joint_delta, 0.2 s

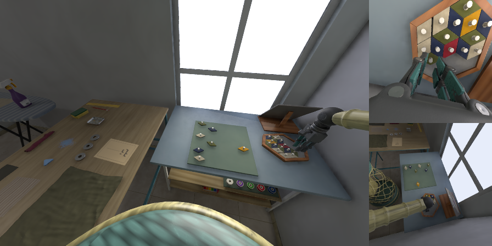R joints 119 40 35 86 119 59 -77, 835 -371 76, 0 1 -100, 97 25 1, 23. Torso joints 614. Camera 125 36 670, 67 33 -67, 45 -89 0

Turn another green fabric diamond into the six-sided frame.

R512485512537492499504500
